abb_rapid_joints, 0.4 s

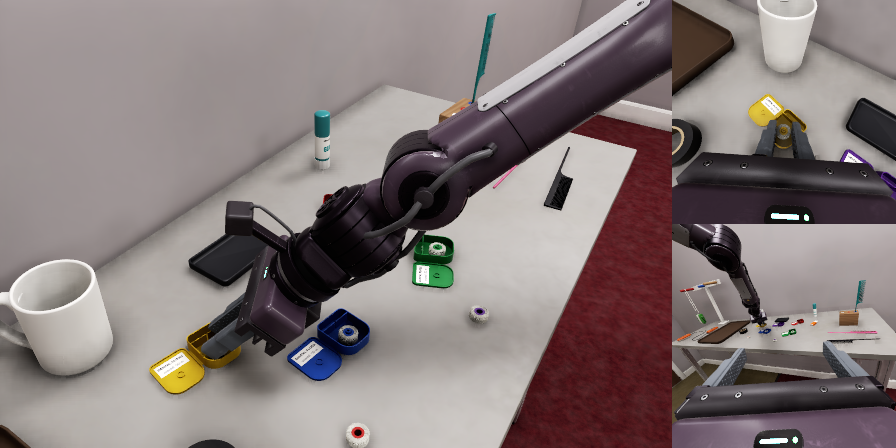R joints -1 68 -61 118 8 26 -142, 327 -65 218, 39 91 -13, 91 -41 -12, 110. L joints 59 5 124 59 5 -6 103, 423 667 25, 18 67 -72, 96 -27 0, 21. Torso joints 860. Camera -5 635 477, 79 -17 -59, -20 -98 1
T_ROB_R: MoveAbsJ [-1.0,68.4,-60.9,117.9,8.2,26.0,-142.2], vmax, fine, tool0;
T_ROB_R: g_MoveTo 110.0;
T_ROB_L: MoveAbsJ [58.9,5.0,124.1,59.5,4.9,-5.6,102.6], vmax, fine, tool0;
T_ROB_L: g_MoveTo 21.1;
Set_torso [860.1];

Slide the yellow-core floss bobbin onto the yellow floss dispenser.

T_ROB_L: MoveAbsJ [58.8,5.1,124.1,59.3,4.9,-5.5,102.5], vmax, fine, tool0;
T_ROB_L: g_MoveTo 36.1;
